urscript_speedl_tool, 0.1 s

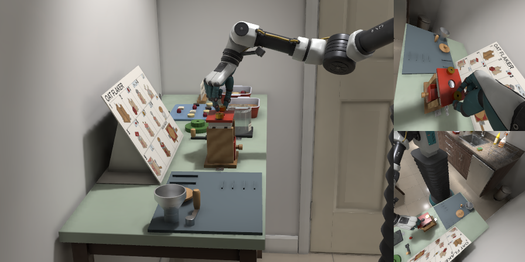R 62 440 1549, 0 100 0, -74 0 -67, 9, tips 14 30 124, 15 65 125, 7 43 71, -10 40 63, -21 39 56. Base. Camera 609, -1 32 95, 100 4 0

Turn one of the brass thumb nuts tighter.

speedl(in_tool([0.000, -0.006, -0.004, 0.01, -0.03, 0.70]), a=5)
rq_move(255)
set_thumb([0.001, -0.031, 0.013])
set_index([-0.005, 0.033, 0.011])
set_middle([0.000, 0.000, -0.009])
set_ring([0.000, 0.000, 0.000])
set_little([0.000, 0.000, 0.000])
set_base([0.000, 0.000, 0.00])
